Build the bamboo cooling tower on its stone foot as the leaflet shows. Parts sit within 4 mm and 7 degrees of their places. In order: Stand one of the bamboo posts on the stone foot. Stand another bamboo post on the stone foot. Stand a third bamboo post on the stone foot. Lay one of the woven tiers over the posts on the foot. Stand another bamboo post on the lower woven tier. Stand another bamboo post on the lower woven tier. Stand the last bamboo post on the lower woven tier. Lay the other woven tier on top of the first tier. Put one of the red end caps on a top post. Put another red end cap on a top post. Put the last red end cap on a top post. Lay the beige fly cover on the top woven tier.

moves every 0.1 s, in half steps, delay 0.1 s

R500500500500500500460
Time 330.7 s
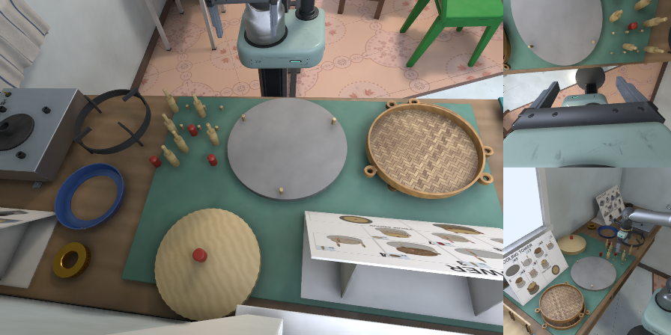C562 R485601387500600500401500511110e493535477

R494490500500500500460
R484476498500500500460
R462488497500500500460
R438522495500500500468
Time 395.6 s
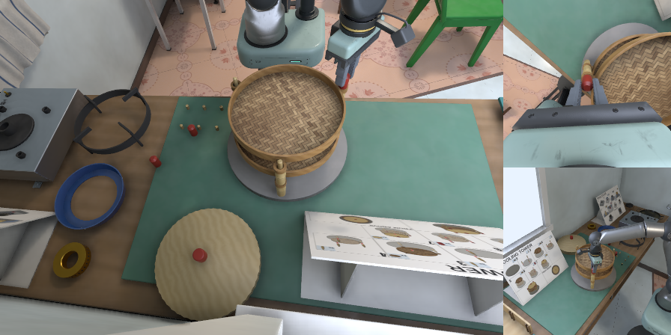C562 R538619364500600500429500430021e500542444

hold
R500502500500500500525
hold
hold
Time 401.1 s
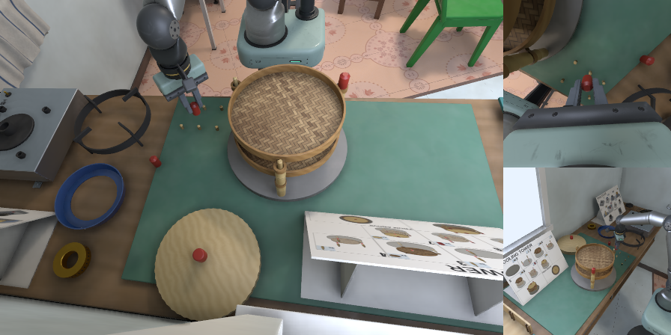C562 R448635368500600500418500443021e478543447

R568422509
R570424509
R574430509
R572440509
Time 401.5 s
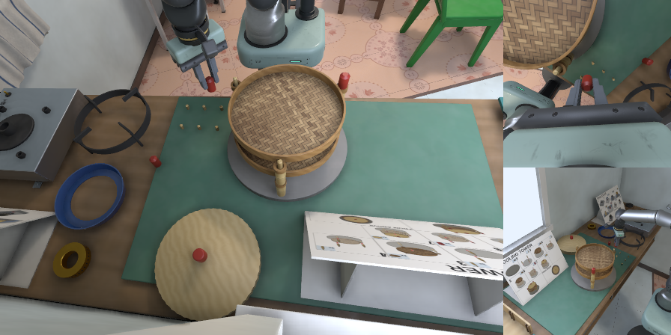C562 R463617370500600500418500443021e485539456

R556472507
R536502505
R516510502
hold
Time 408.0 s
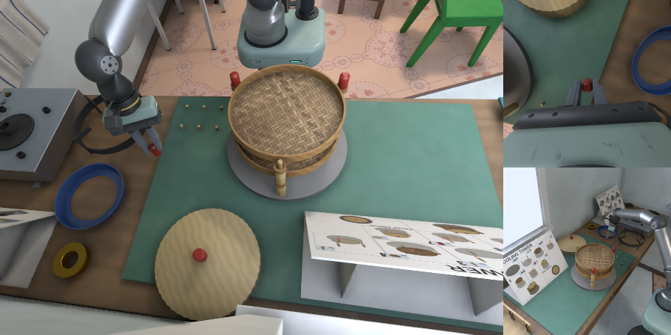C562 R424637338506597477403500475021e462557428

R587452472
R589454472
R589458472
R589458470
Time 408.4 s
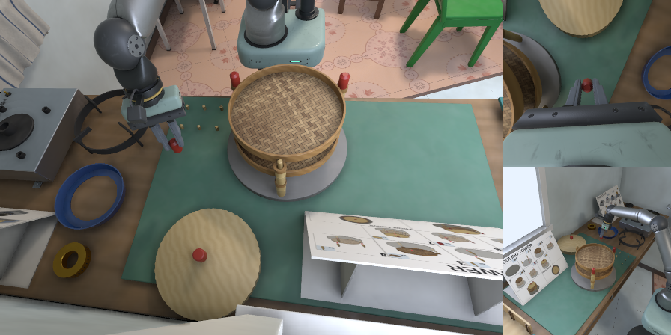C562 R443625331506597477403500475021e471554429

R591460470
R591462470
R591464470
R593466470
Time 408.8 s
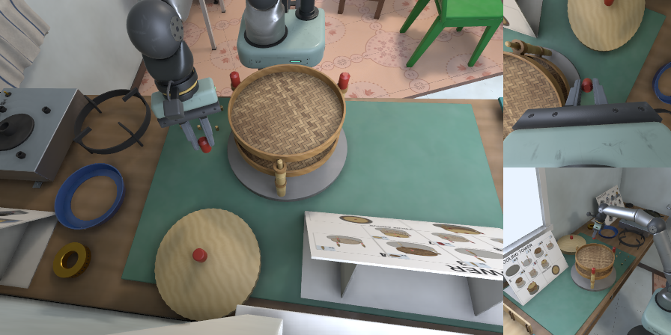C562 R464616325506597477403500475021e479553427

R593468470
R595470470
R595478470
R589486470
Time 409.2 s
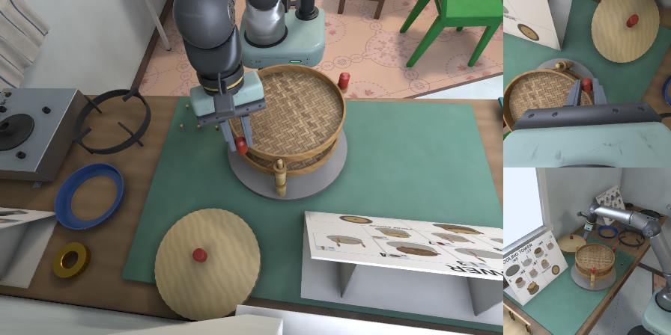C562 R484609318506597477403500475021e487556422

R566504477
R540518487
R516514494
hold
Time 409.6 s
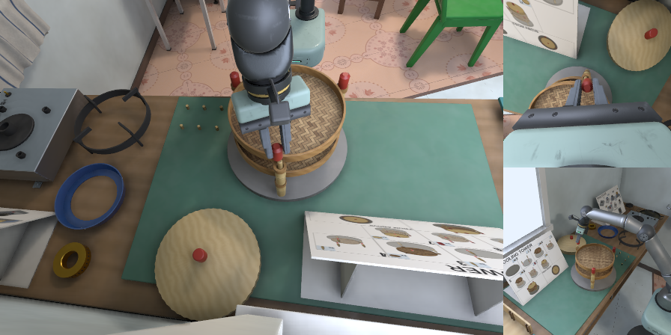C562 R499609313506597477403500475021e493559417

R500500500
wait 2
R500506500
R500512500
R500522500
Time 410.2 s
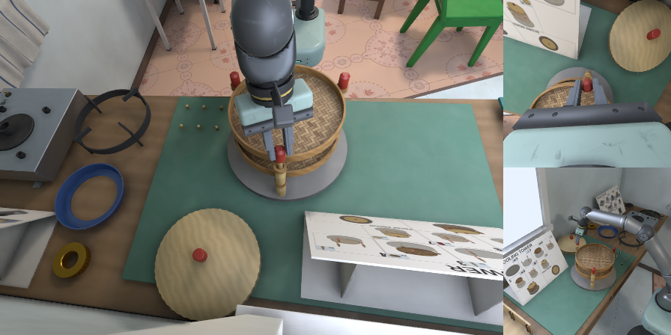C562 R500610313506597477403500474021e493559417

R500530500
R500532500
R500528500
R500516500
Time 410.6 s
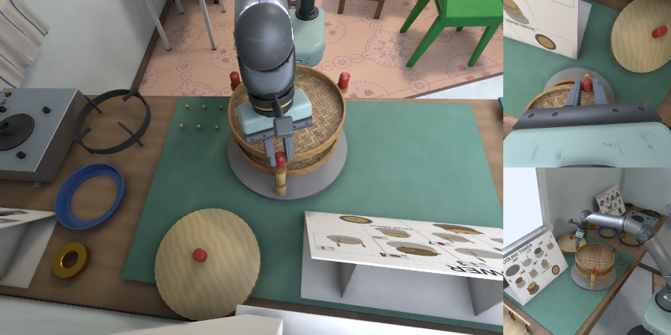C562 R500616313506597477403500474021e493559417

hold
hold
R500502500500500500525
hold
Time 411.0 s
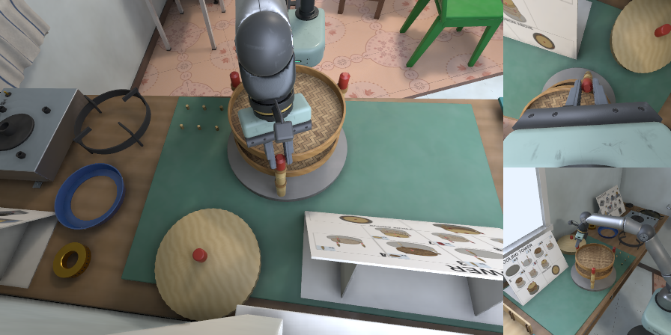C562 R500618313506597477403500474021e493559417

hold
hold
R500488500
R500466500
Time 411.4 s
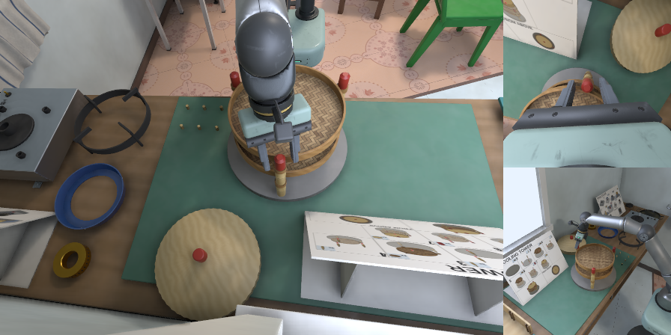C562 R500618313506597477403500474046e493559417

R486452488494502500510
R463450465488504498500
R443468447482506496500
R433498435476508496500
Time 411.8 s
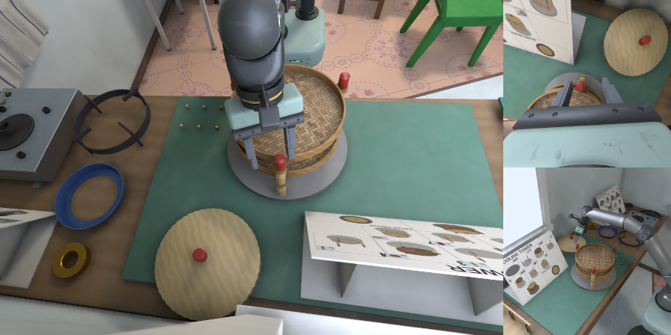C562 R494608308507595470403500477056e491560416

R431518433476508496500
R429528433476508498500
R429534435476508498500
R433536437474508495500
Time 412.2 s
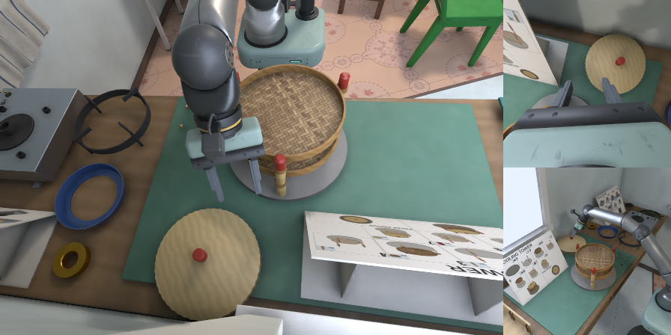C562 R479612293507588454402499483056e485566411

R433540437476508496500
R435544439476508496500
R439550443478506498500
R443554449480506498500
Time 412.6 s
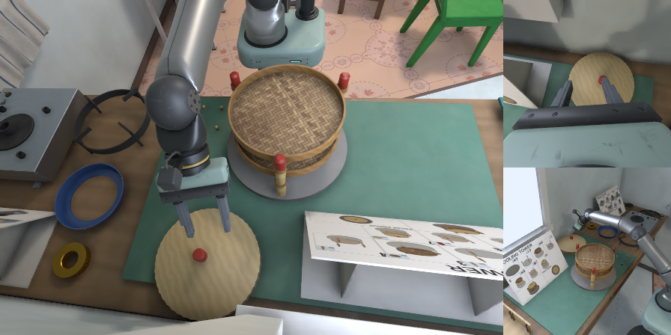C562 R464622279507578438401499489056e477574406

R457554459484506498500
R474546477490502498500
R490530492
R496512498498502500500
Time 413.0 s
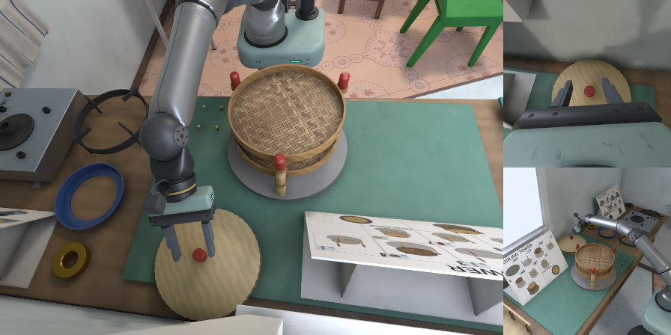C562 R456632272506572431400500491056e471583401

R502502498
R502500500
hold
hold
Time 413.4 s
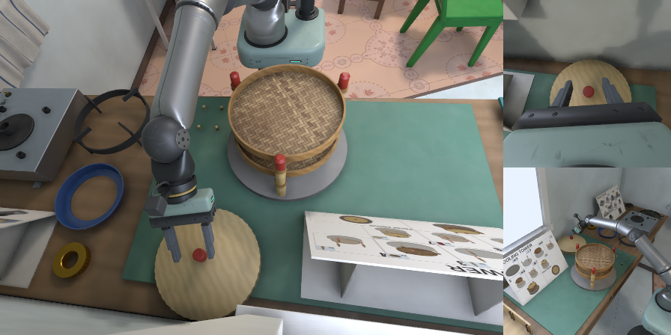C562 R456633272506572431400500492056e471583401

R500524500
R500550500
R500552500
R500536500
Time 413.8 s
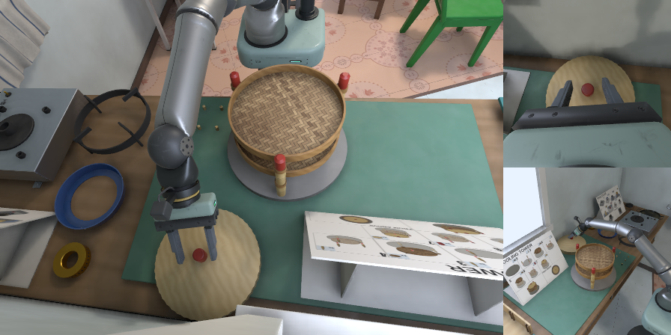C562 R456640272506572431400500492056e470584401

R500518500
hold
hold
R500500500500498500460
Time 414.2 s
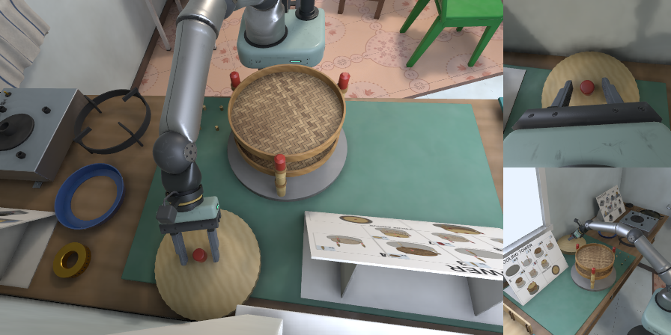C562 R456644272506572431400500492056e469585400

R500500500500498500460
R500500500500500500460
hold
R500500500
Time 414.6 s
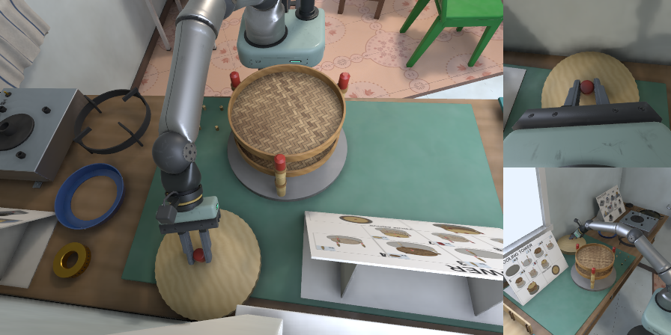C562 R456644272506572431400500491025e469585400

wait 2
R500478500
R500454500
R500424500
R500406500
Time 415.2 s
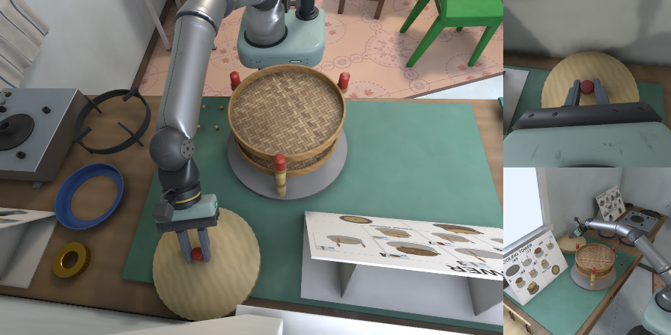C562 R456639272506572431400500492025e470584401

R504396506
R508398512
R514400522
R521406532
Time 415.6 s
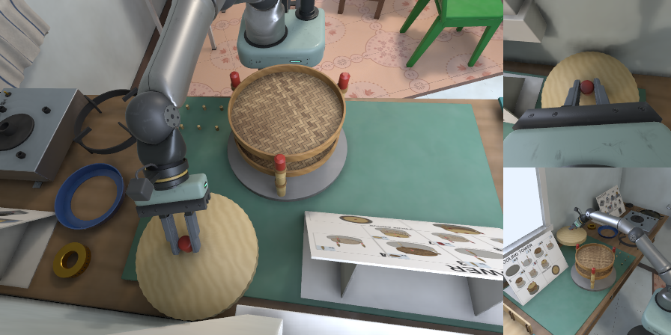C562 R457617273506572431400500492025e472580402

R531414547
R539424559
R545436567
R547446573
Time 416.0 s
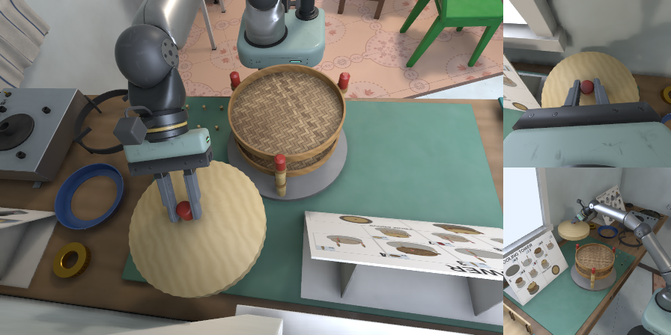C562 R463598283506572430400500492025e476566413

R550454579
R552460583
R552470583
R554476583
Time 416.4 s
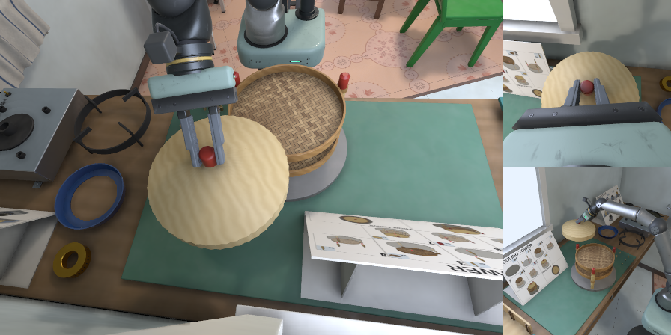C562 R475587301506571430400500492025e483550431

R556478585
R554482585
R554490585
R556496587
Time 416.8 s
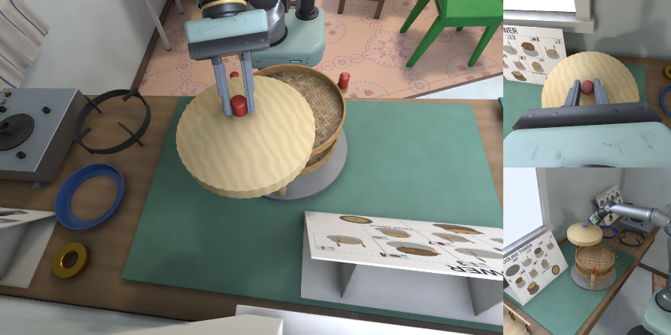C562 R487583319506571430400500492025e489540451

R556504587
R554516583
R547540573
R537558559
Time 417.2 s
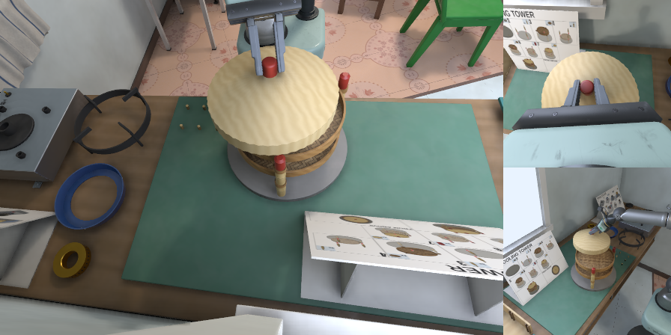C562 R499584339506571430400500492025e494536470

R523558536
R512546516
R502526504
R500508500
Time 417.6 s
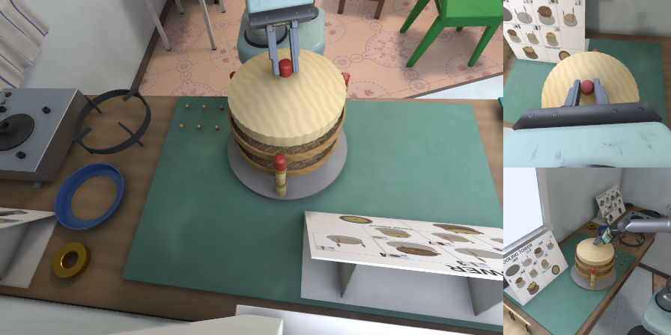C562 R505596347506572430400500492025e495535477

hold
hold
R498508500
R498518500
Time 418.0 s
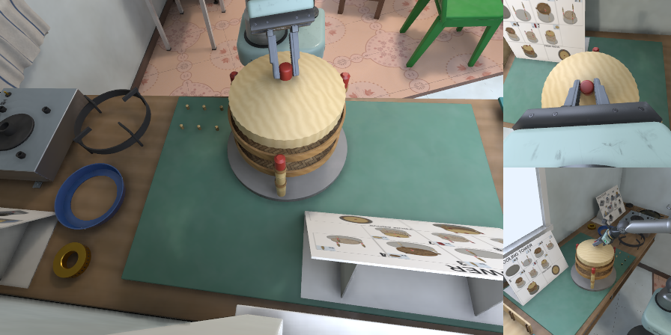C562 R505597347506572431400500491025e495535476

R500526498
R500528500
R500528500
R500526500
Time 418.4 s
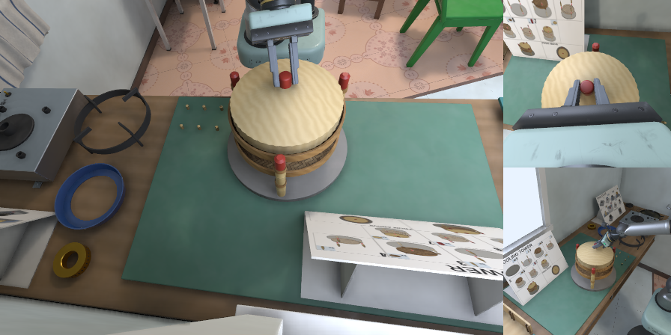C562 R505603347506572431400500491025e495535475

R500516500
hold
hold
R500500500
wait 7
R500500500500500500531
hold
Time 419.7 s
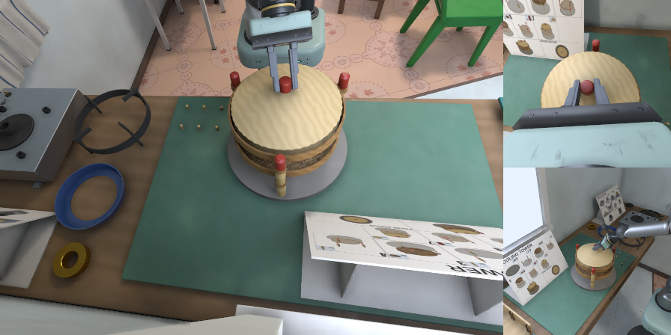C562 R505605347506572430400500491025e495535474

hold
hold
hold
R500486500
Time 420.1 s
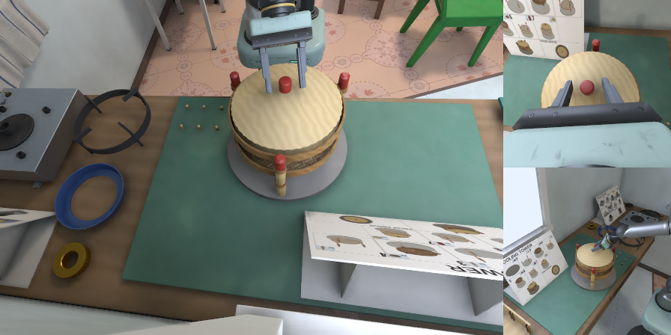C562 R505605347506572430400500491056e495535474

R500462500500500500540
R500436508500500500540
R498416516500500500540
R497412534
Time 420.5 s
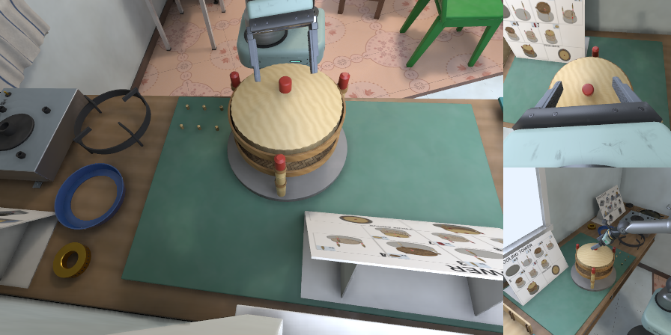C562 R505595348506572430400500491109e495535477

R497420554
R497440560
R495466550
R495486530
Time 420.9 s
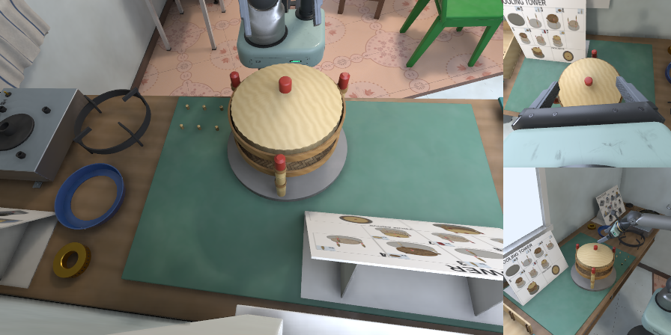C562 R504579360506571430400500491110e496535490

R500494512
hold
hold
hold
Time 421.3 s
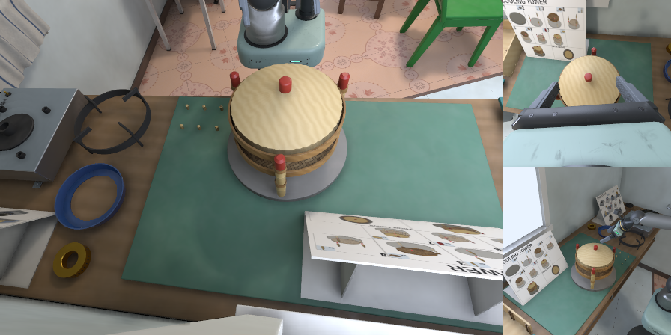C562 R504578362506572430400500491110e496536494

hold
hold
hold
hold
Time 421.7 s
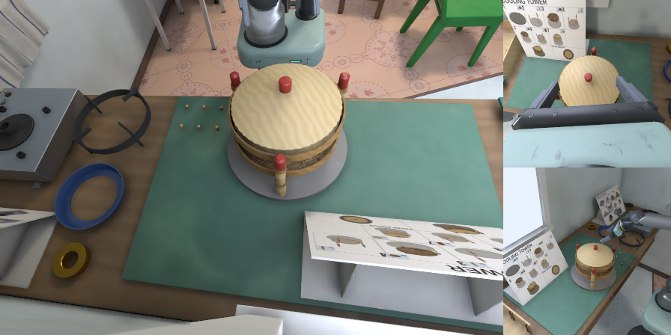C562 R504578362506572430400500491110e496536494

hold
hold
